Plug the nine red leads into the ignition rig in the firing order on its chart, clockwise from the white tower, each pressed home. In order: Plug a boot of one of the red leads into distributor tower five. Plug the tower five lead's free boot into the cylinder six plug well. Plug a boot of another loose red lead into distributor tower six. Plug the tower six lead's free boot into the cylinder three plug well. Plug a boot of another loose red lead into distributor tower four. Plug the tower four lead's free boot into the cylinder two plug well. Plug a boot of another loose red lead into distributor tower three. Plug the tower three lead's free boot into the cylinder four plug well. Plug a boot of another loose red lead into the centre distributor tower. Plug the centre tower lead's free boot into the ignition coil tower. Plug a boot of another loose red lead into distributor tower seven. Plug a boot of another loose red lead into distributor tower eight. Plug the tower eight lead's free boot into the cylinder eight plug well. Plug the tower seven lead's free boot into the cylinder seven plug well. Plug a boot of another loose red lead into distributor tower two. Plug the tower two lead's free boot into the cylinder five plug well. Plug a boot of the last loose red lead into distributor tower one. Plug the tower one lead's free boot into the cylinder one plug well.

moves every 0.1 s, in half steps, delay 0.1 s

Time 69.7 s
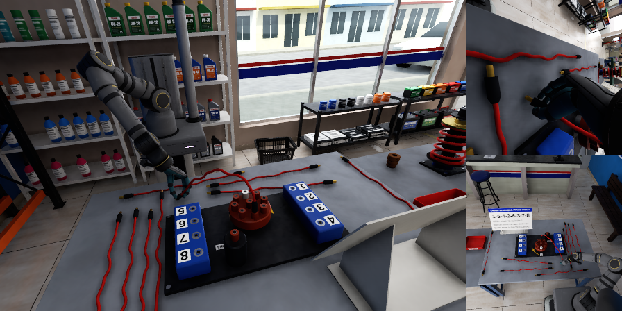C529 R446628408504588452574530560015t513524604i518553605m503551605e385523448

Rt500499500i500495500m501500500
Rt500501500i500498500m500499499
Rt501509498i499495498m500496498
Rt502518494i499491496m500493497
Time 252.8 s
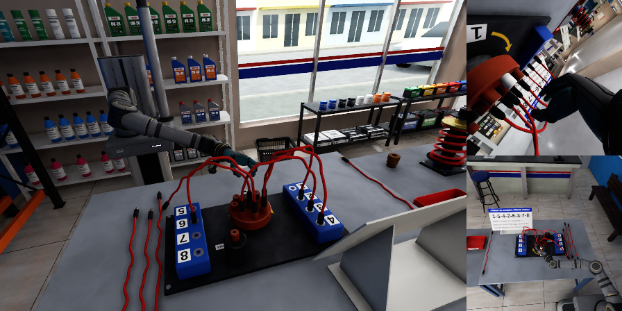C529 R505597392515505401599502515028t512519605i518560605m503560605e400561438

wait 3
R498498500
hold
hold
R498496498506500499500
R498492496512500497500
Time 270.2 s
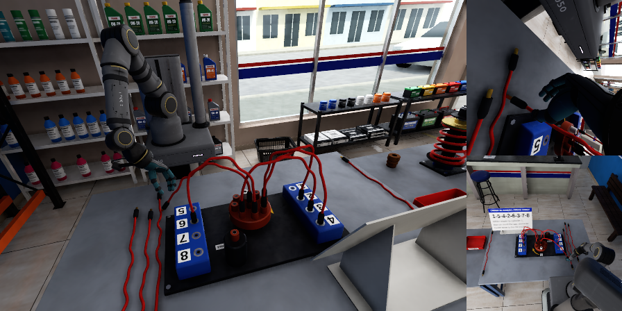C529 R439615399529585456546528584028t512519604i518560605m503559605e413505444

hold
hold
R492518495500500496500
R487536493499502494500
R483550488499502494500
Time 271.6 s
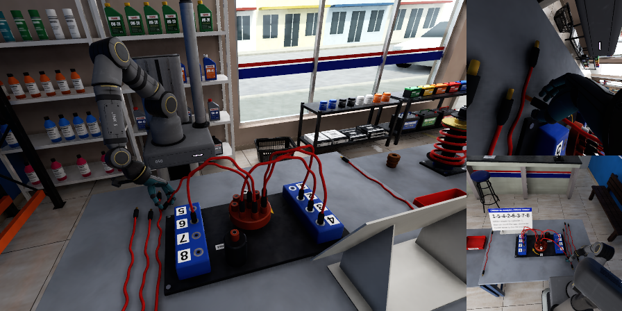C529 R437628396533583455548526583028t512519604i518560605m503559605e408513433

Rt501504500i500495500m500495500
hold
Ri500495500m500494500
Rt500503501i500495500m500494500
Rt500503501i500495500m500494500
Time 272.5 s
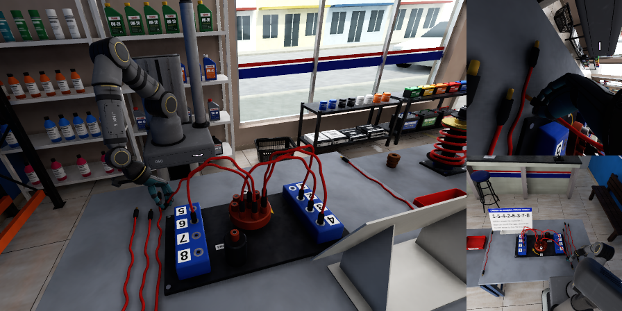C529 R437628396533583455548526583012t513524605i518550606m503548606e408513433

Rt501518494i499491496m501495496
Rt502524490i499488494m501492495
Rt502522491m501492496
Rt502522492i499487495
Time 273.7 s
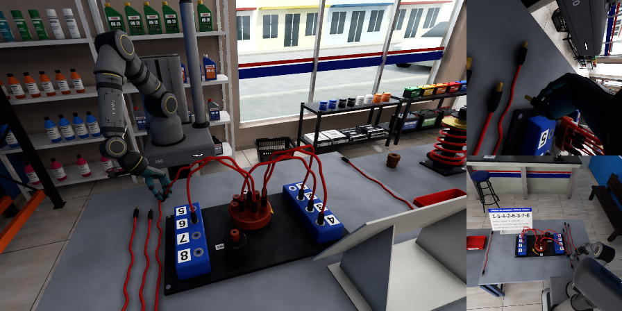C529 R437616395535582454549525583009t513527604i518549605m503548605e410508439

R512376481498500486500
R512376479498500484500
R515378477498500482500
R519378472496500481500
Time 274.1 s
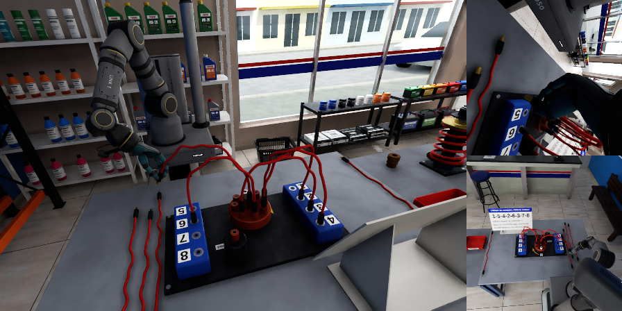C529 R440593391541578453551522583009t513527604i518549605m503548605e416501451

R524380466496500481500
R535386458496500479500
R544396448496500477500
R557416436496500477500
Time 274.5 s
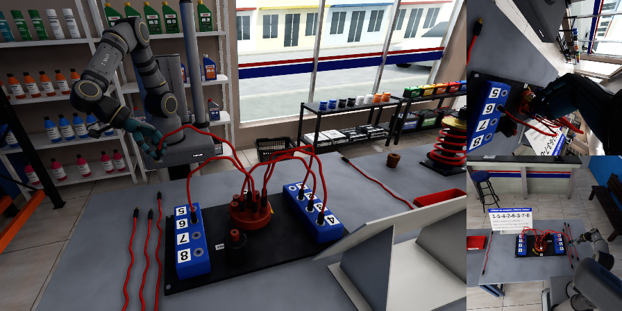C529 R445571385550572451554518582010t513527604i518549605m503549606e419499456

R571438423496502477500
R580464414496502477500e479526437
R584484411496502479500
R586494409494502477500
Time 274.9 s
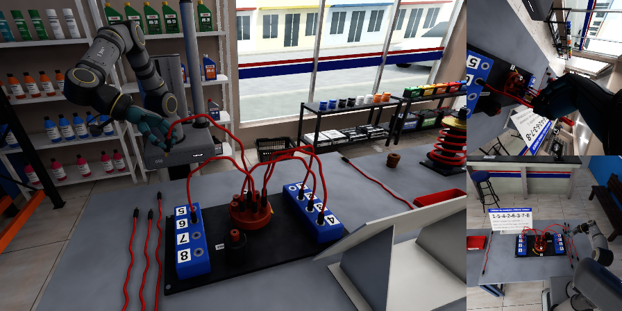C529 R459560371558564450556513582010t513527604i518549605m503549606e417502449

R590500409494502477500
R590508411495502475500
R590520415493502473500
R580550432495502475500
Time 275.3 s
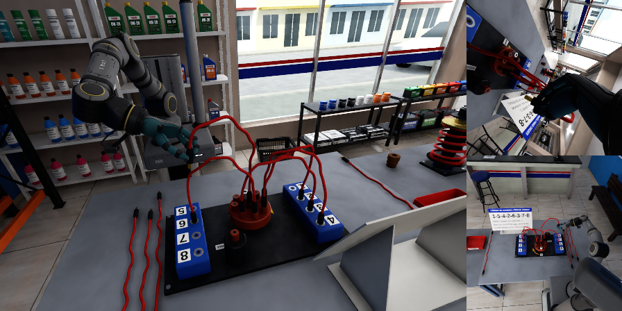C529 R476561355567554448558506581010t512527604i518549605m503549606e416511433

R567582453494502479500
R553606476496502485500
R543616491497502490500e497560457
R537614496499502492500t504521492i499486494
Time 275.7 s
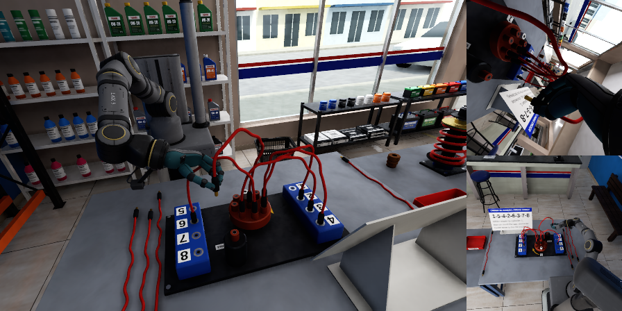C529 R488575347572544447559502581010t512527604i518549605m503549606e418523421

R530606497499502494500
R527586495498502496500
R523564492
R515536494
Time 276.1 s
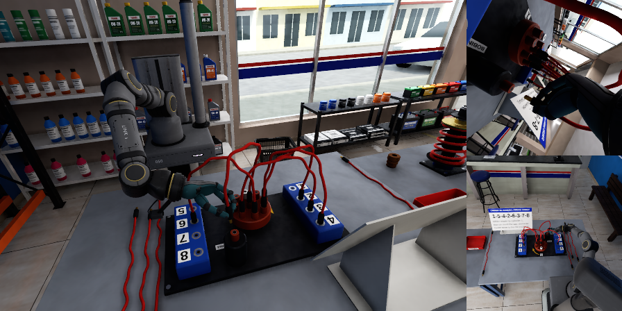C529 R494594346574541446559500580009t513526605i520549605m503548605e419534414

hold
R500502500
hold
hold
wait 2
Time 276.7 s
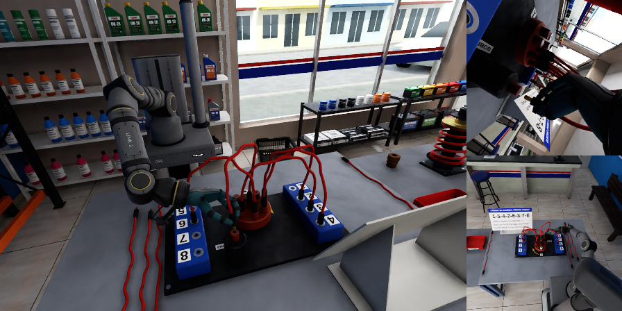C529 R495597345573541445560500580009t514526605i520549605m503548605e420538412

hold
hold
R498498502
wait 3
R498504500503498508500
R498510500506496517500
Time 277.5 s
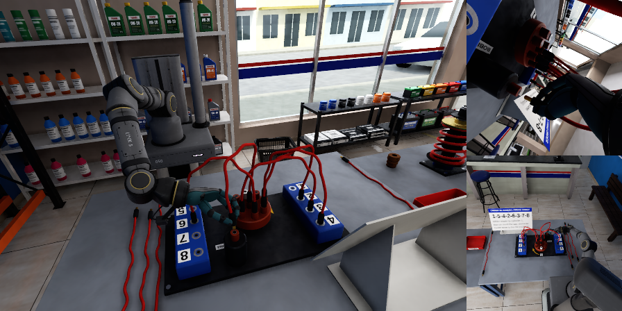C529 R495597345573541445560500580009t514526605i520549605m503548605e420537412

R500516502506496519500
R498518500
R498514502501500506500
R498506500
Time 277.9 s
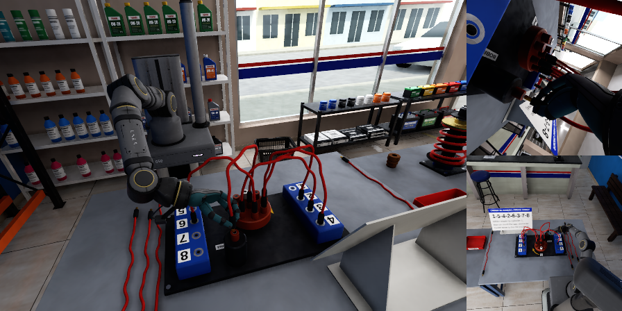C529 R495600346570549448558503582009t514526605i520549605m503548605e423537412

hold
hold
R500496500
R500492500
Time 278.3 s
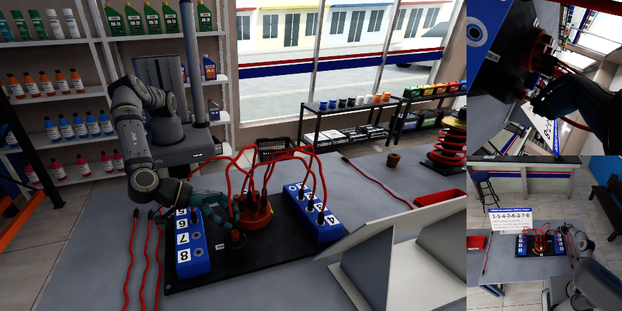C529 R495600346570550448558504582009t513526605i520549605m503548605e423537412

R502492498
R504494498
hold
R502500500
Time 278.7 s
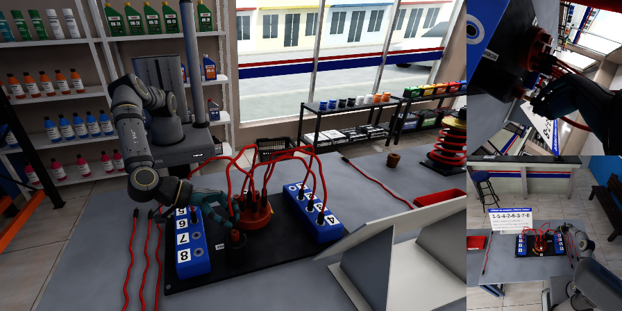C529 R495599346570550448558504581009t514526605i520549605m503548605e424537413

R500506500
R500510502
hold
hold
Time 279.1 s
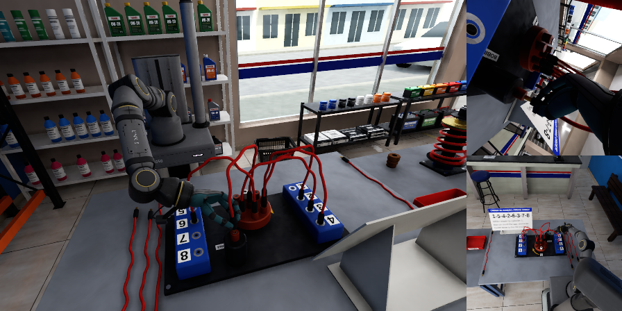C529 R496601346570550448558504581009t514526605i520549605m503548605e424537412

hold
hold
R498502498t503525489i497484492
R496506498502500498500t504528488i497482492m501491496
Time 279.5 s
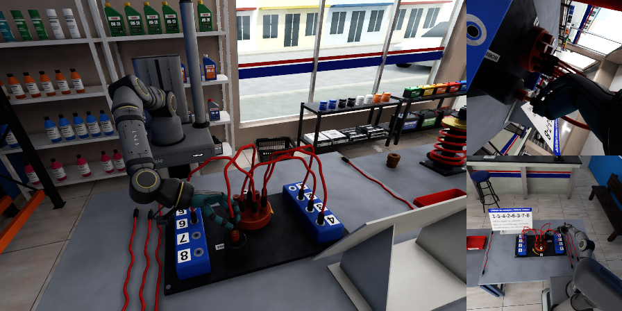C529 R496601346570550448558504581009t514526605i520549605m503547605e424537412

R496510498509500493500
R496512496515500488500
R498514496522500484500t504528487i502483492
R498518496522500484500
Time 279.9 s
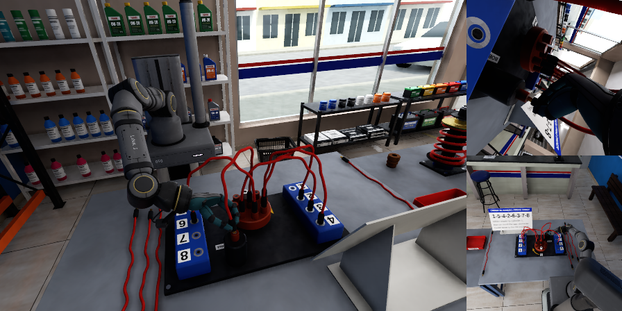C529 R495602345572549451558498581009t513526605i514549605m504547605e424541411

R500520496517500488500
R502524496511500493500
R500526496
R498526498504500500500t506527488m500490495
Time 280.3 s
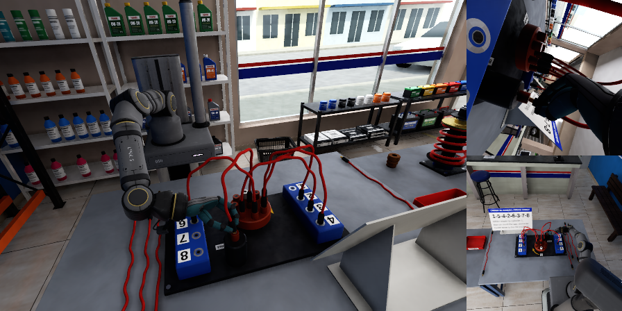C529 R495603345576548456557484581009t510527604i515549605m504548606e424547409

R496520500
R496520502
R498518502497500506500
R498516502493500507500
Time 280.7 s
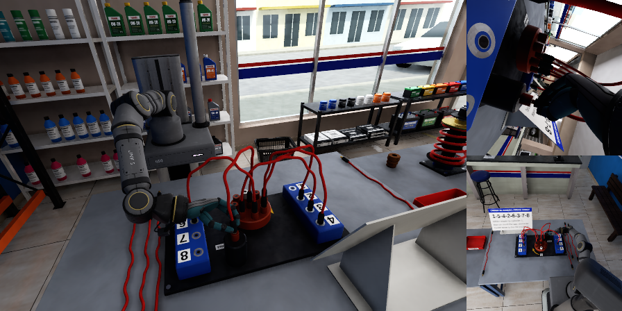C529 R495605345576548457557482581008t506529603i515550605m502550606e423548409

R500514500489500511500
R500512498489500513500
R500512498491500509500
hold
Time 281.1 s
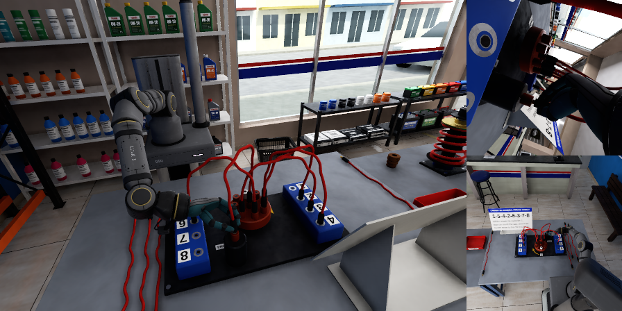C529 R495605346574549454557490581008t506529603i515550605m502550606e424545410

hold
hold
R500506500491502509500
R500500500484502514500t507520493i501486495m501491496
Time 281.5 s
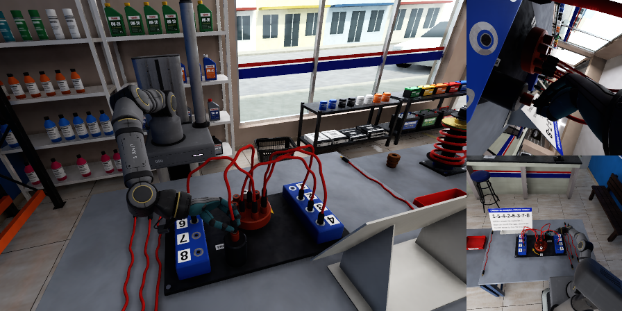C529 R495605346574549453557493582008t507528603i515550605m502550606e424544410

R500498500484500514500t502507498i501495499m500497499
Rt499500500i500501500m500501500
Rt498500499i500501500m500502500
Rt498499499i499502500m500503500
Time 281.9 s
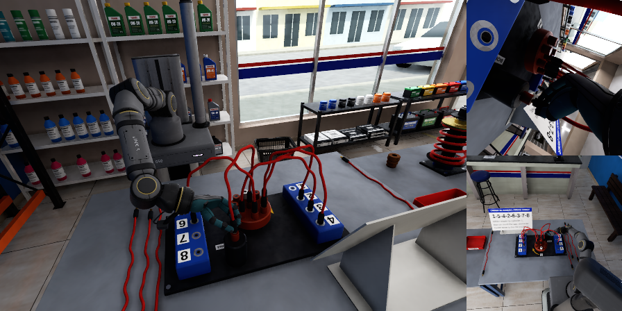C529 R495604346570550449557503582012t508526604i515551605m502550606e424540411

Ri500502500m500503500
Rt501495500i500505500m500507500
Rt503493501i501509500m501508500
Rt505494501i502506500m501506499
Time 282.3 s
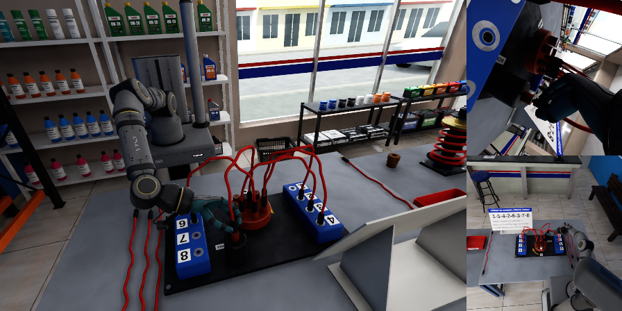C529 R495604346570550449558504582020t507523603i515555605m502555606e424540411

Rt504497501
Ri502500500
hold
R498496502t501500500e490500501
R485484512
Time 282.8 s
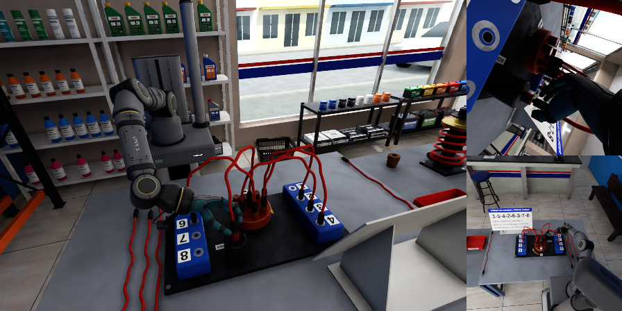C529 R495604346570550449558504582028t512519605i517560605m503560605e424540411

R469468523
R454450533
R450442537
R454442533
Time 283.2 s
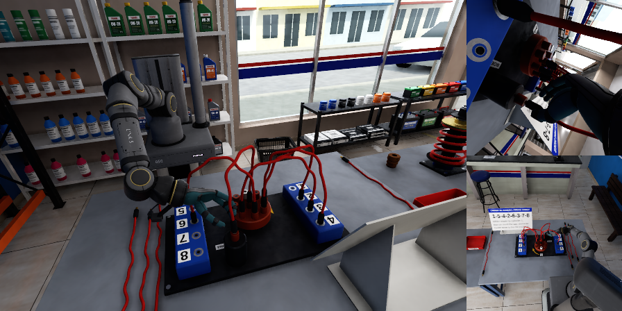C529 R490599349570550448558504581028t512519605i518560605m503560605e420533414

R463450528
R478470518
R491486507
hold
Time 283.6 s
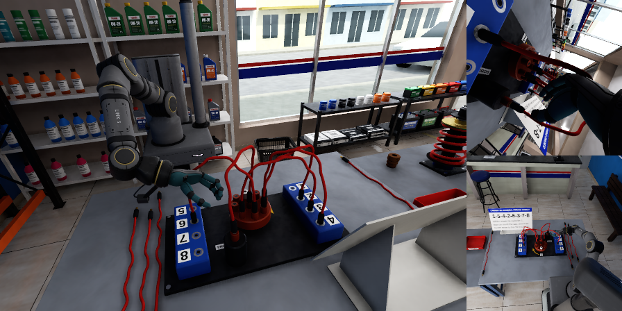C529 R483590355570550448558504582028t512519605i518560605m503560605e416524421

hold
hold
hold
hold
R509514493500502496500
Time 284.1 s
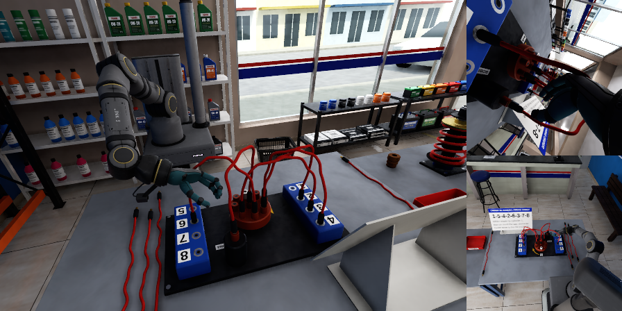C529 R483590355570549448557504582028t512519605i518560605m503560605e416524421

R520530484499502492500
R529544477497502490500
R533546475497502490500
R535544476497504492500
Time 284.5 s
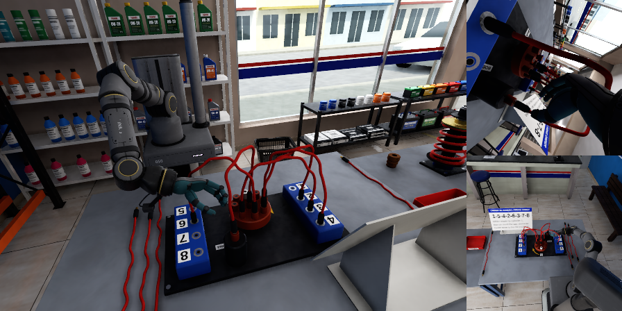C529 R487596351572545447558502581028t512519605i518560605m503560605e416529417

R533540473497504492500
R529530477
R524522483
R515510490
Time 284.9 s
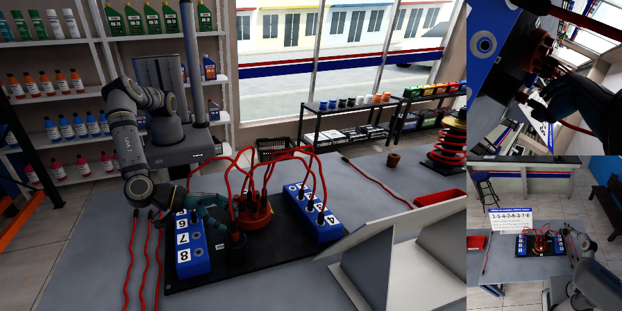C529 R493602347573541446560500580028t512519605i518560605m503560605e419538412

hold
hold
hold
Rt500505500i500495500m500495500
hold
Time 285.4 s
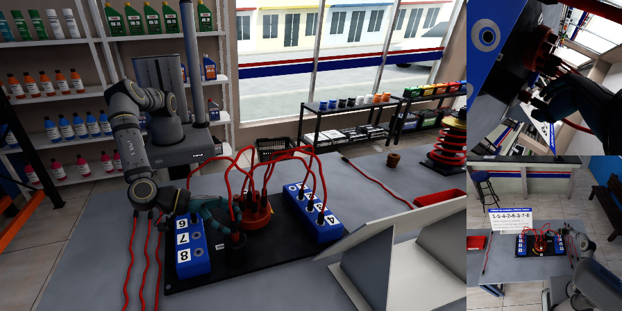C529 R495603346573541445560500580028t512519605i518560605m503560605e420540411

Rt500505500i500495500m500495500
Rt500504500i500495500m500495500
Rt500504500i500495500m500495500
Rt500504500i500495500m500495500
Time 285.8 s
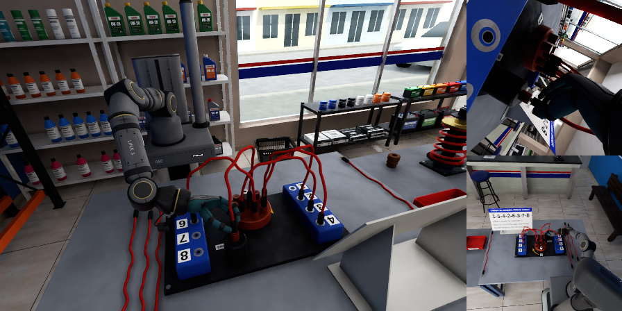C529 R495603346573541445560500580016t512525605i518553605m503553605e420540411

Rt500505500i500495500m500495500
Rt501504499i500497499m500498499
Rt501513496i500493497m500496498
Rt502521491i499488494m501494496
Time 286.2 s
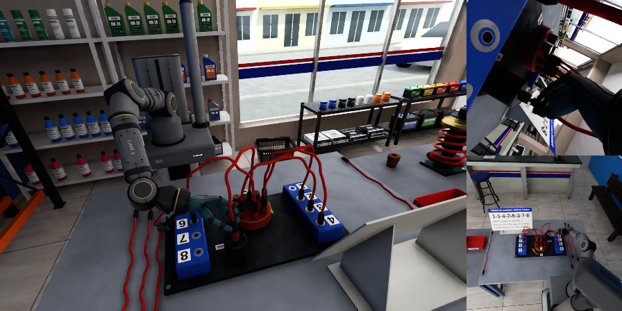C529 R495603346573541445560500580012t513526605i518550606m503551606e420540411

Rt502523490i499487494m501493496
Ri499486494m501491496
hold
hold
R498500498509500491500t503525489i500484494m500490496
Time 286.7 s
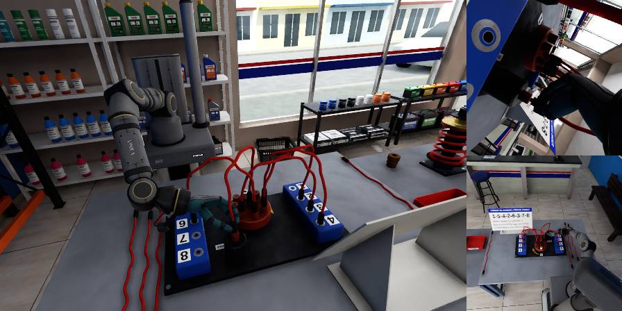C529 R495603346573541445560500580009t513528604i517549605m504550605e420540411

R499502494518500486500t503526488i500483493
R499506494522500482500m500489495
R499510492522500484500t503526488
R499514492515500488500t505526488i493488494m500488494
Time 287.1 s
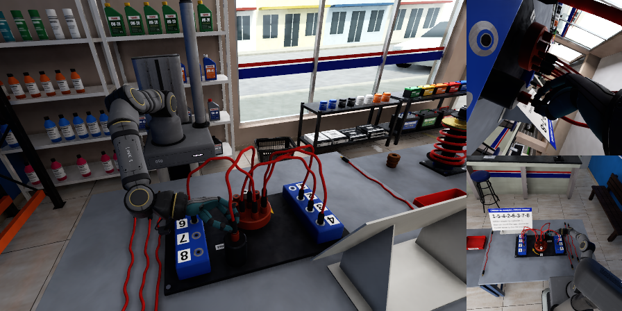C529 R494604346577541450559487580007t511528604i524545604m504551606e420544410

R501518492511500493500t506526488
R501520492t508526488m500486493
R499520492502502500500
R499518494t511525489
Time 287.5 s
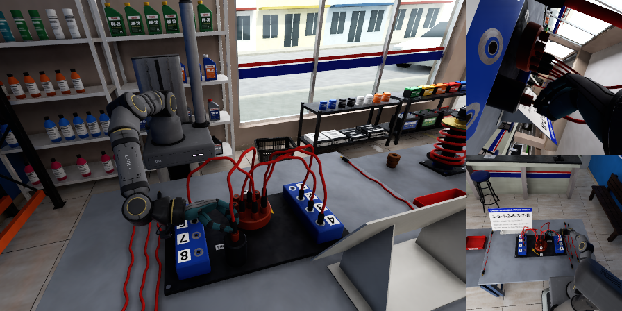C529 R494605346579540453558479579007t507530603i518547604m502553606e421549409

R498516498t508525489i499485493m502488494
R500516498498502504500
R504514500493500507500
R502516498489500511500i494489495
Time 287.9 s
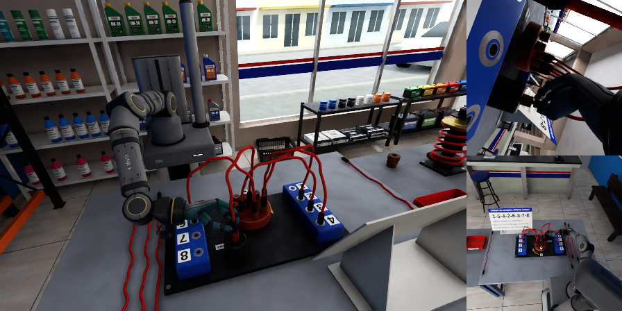C529 R494605346578539452558480579005t507531603i523544603m503554606e420549409

R502516496487500513500
Re498496502
R505512494
hold
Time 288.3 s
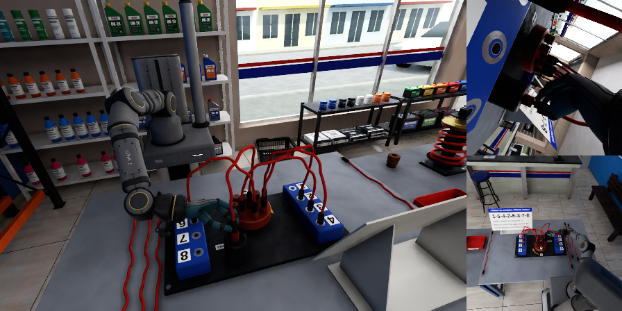C529 R494605346576540450559488580006t506531603i521545604m503553606e420546410

hold
R506504497489502509500
R506500497482502516500t507518493i497490496m501491497
R506498497484500514500t502506498i498497499m500497499
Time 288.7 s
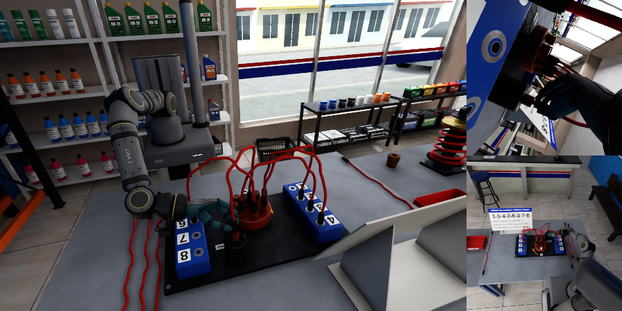C529 R494605346575540448560493580006t507531603i521546604m503553606e420545410

R504500496491500507500t499500500i500500499m500501500
Rt499499500i500501500m500502500
Rt499499500i501502500m500502500
Rt500499499i501502500m500503499
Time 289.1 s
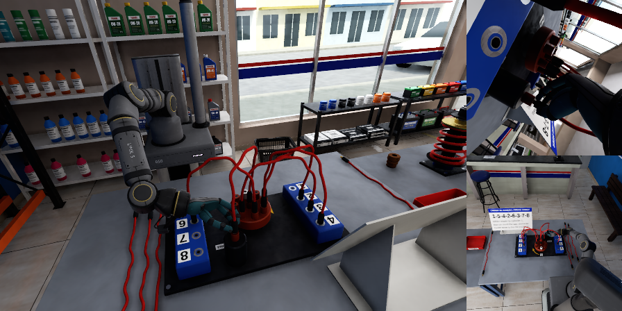C529 R494605346573541446560500580010t507528604i521547604m503554606e420542411

Rt501494500i501507501m500505500
Rt504490500i499513501m500506499
Rt506490501i499515502m500503500
Rt504495501i497508501
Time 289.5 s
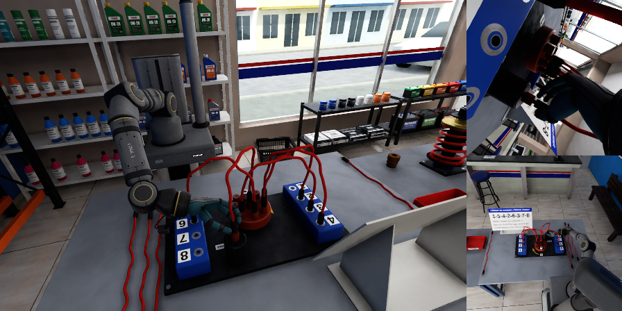C529 R495605346573541446560500580024t509521603i521556605m503559605e420542411

R498496502t502499501i497502500
R485484512i498498500
R467468523t501501500
R454452533t501501500
